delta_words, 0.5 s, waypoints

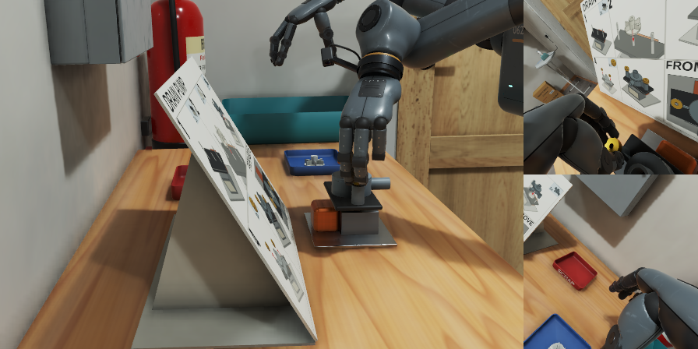R 90 108 1290, 0 100 0, -98 0 -19, 96, tips 17 -13 122, 29 106 123, 6 107 125, -18 107 121. L 132 232 845, 0 100 1, 34 -1 94, 17, tips 17 -29 123, 25 -63 124, 6 -63 123, -14 -42 56. Camera 341, 0 27 96, 100 2 0

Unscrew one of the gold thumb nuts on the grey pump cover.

R left 1 near 1 tipaway 0 L down 2 near 1 ccw 48 open 4t500503500i500497500m500498500r500500500
